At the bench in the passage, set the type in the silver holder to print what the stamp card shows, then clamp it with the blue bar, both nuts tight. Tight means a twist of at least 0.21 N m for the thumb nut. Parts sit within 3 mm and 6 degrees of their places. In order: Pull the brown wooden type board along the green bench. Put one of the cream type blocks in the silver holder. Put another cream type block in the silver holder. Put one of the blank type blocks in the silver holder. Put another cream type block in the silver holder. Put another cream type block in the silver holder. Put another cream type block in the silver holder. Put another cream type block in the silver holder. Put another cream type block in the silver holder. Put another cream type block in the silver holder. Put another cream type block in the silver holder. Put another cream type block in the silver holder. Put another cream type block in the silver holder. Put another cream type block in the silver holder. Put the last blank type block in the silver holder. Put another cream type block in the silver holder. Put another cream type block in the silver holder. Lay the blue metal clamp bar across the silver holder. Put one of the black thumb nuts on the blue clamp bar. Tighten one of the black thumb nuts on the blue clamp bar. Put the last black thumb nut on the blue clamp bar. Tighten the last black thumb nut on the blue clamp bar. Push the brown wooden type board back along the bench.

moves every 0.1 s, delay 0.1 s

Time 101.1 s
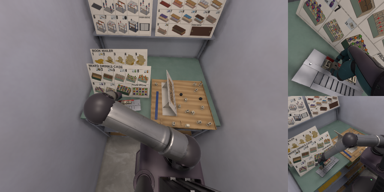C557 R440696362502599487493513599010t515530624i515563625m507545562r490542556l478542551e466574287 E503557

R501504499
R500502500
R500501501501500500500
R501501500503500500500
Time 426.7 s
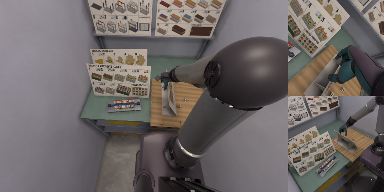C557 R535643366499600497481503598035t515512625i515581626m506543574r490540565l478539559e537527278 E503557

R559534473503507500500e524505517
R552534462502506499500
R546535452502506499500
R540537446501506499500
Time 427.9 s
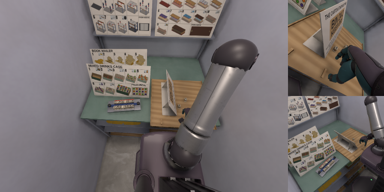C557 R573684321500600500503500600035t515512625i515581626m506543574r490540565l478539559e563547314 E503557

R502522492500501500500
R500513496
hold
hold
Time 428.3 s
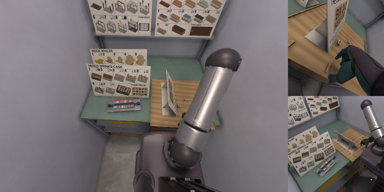C557 R574692318500600500504500600035t515512625i515581626m506543574r490540565l478539559e568561326 E503557

hold
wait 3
R499500500
hold
hold
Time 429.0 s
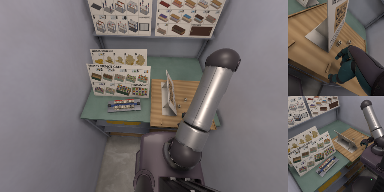C557 R574692319500600500504500600035t515512625i515581626m506543574r490540565l478539559e568561326 E503557

hold
R500508498e500514510
R501517498e500527520
R501523498e500537525
R500523499e500536522
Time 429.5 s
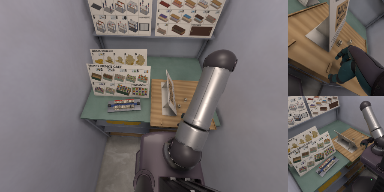C557 R574695319500600500504500600035t515512625i515581626m506543574r490540565l478539559e568565329 E503557

R500519499e500530517
R499514499e499522512
R500508499e500512506
hold
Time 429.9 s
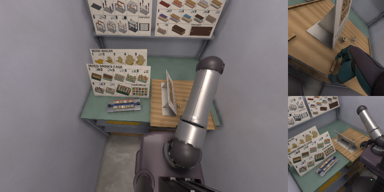C557 R574702318500600500504500600035t515512625i515581626m506543574r490540565l478539559e568576336 E503557

hold
Rt500506500i500494500
Rt500512500i500488500
Ri500488500
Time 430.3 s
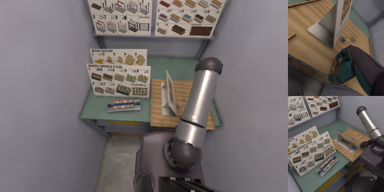C557 R574703318500600500504500600034t515513625i515580626m506543574r490540565l478539559e568577336 E503557

Rt500504499i500495499
Rt500509498i501488497m500500498r500500499l501501498
Rt502520494i503478493m500500497r500500497
Rt502525492i504473491m500500497l501501497
R500499498m500500497r500500497
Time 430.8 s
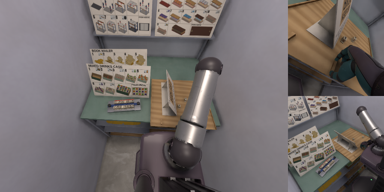C557 R574703318500600500504500600021t515522624i515572625m506543572r490540564l479539558e568577336 E503557

Rt502526492i504471491m500500497r500500497l500500498
R500499500m500500497l500500498e495501503
R500499502m500500497r500500497l500500498e489502505
R500499506500500500500m500500497l500501498e483501507
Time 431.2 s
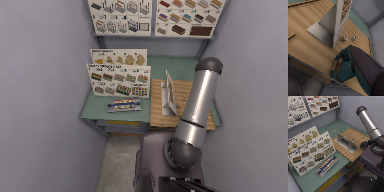C557 R574703318500600500504500600020t516523624i517572625m506543568r491540561l479540555e568578336 E503557

R500499511t502527492m500500497r499501497l500501498e480499507
R500499517e474499508
R501499522t501527492i501476492m500501498l500501498e468499509
R501499525t501526493i501477493r500501498e463500509
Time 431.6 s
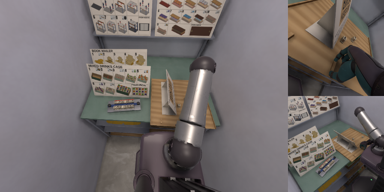C557 R574703322500600499505501600021t516521624i517569625m506543565r490541558l478541553e562578339 E503557

R502499529t501525493i501478493e463499507
R502499532t502524494i502480494m500501499r500501499e469496503
R502499535t502522495i503481495r500502499e477491499
R502499537t502521495i503483495
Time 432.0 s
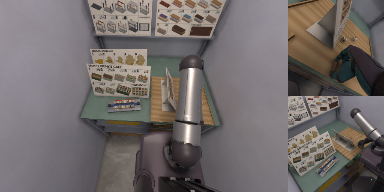C557 R575703330500600499504501600022t515521624i514569625m506544563r490542556l478542551e550578341 E503557

R503499538t503520496i503484496
R503499540t502521495
R503499541t502526493i502482494
R502499541t502528493i502480494
